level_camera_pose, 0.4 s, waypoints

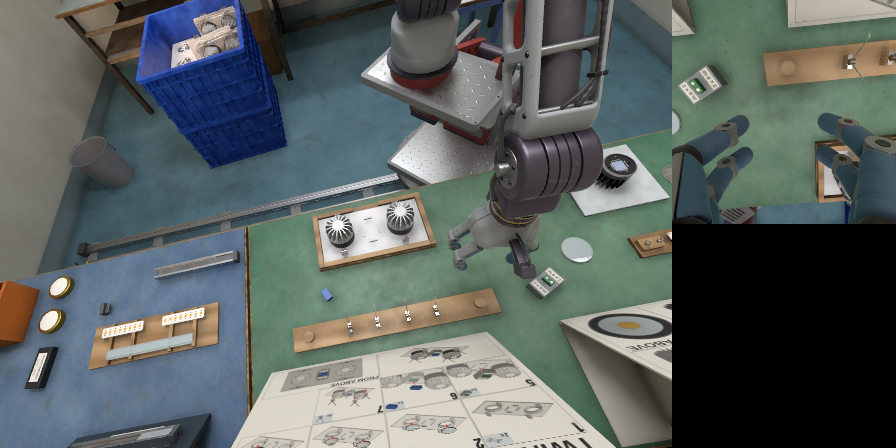R 173 554 220, -1 100 0, -100 -1 -9, 67, tips 18 -42 147, 18 41 147, -18 41 147, -18 -41 147. Base. Camera 655, -15 87 47, 99 17 0
R543638305499600500400499491067t500500500i500500500m500500500r500500500 B500500500

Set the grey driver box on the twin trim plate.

R571642296500600500415500447067r500501500
